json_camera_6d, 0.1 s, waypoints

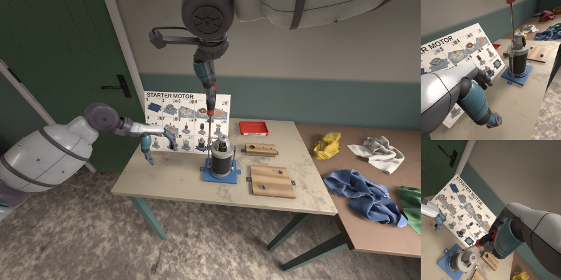R 0 -141 478, 17 70 70, -11 -69 72, 11, tips 23 37 152, 25 82 155, 9 55 79. L -197 56 647, 23 83 50, -66 52 -55, 84, tips 22 -6 153, 33 -110 155, 9 -110 154. Base. Camera 610, 0 -73 -69
{"right": {"position": [0.000, -0.141, 0.478], "rotation": [-0.979, 0.199, 0.037, -0.112, -0.689, 0.716], "gripper": 0.011, "thumb": [0.023, 0.037, 0.152], "index": [0.025, 0.082, 0.155], "middle": [0.009, 0.055, 0.079]}, "left": {"position": [-0.197, 0.056, 0.647], "rotation": [0.718, 0.203, -0.665, -0.656, 0.515, -0.551], "gripper": 0.084, "thumb": [0.022, -0.006, 0.153], "index": [0.033, -0.110, 0.155], "middle": [0.009, -0.110, 0.154]}, "base": [0.000, 0.000, 0.000]}

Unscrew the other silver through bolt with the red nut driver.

{"right": {"position": [0.000, -0.140, 0.480], "rotation": [-0.634, -0.381, 0.673, 0.762, -0.461, 0.456], "gripper": 0.000, "thumb": [0.027, 0.078, 0.134], "index": [0.031, 0.040, 0.135], "middle": [0.009, 0.055, 0.080]}, "left": {"position": [-0.198, 0.055, 0.647], "rotation": [0.720, 0.202, -0.664, -0.655, 0.515, -0.553], "gripper": 0.085, "thumb": [0.022, -0.005, 0.153], "index": [0.034, -0.110, 0.155], "middle": [0.009, -0.111, 0.154]}, "base": [0.000, 0.000, 0.000]}
